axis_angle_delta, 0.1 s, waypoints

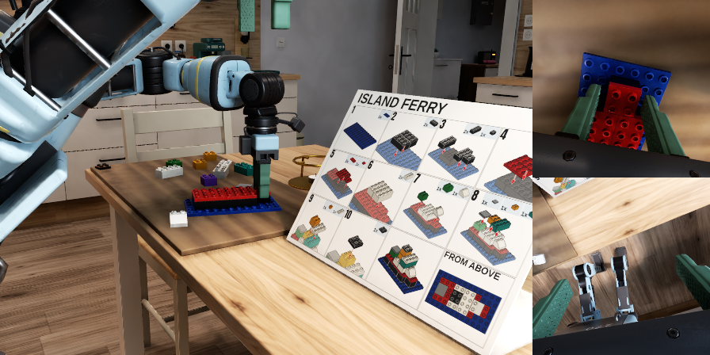R 419 -199 371, 0 0 -100, 0 -100 0, 110. L 552 169 48, -1 0 -100, -13 -99 0, 44. Base. Camera 191 -823 341, 34 91 -25, 94 -35 0

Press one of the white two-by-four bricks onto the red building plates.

right position: 0.1 0.0 -0.1
left position: -0.2 2.2 3.0; rotation: -0.04 -0.81 0.59 0.4; gripper: 7.5
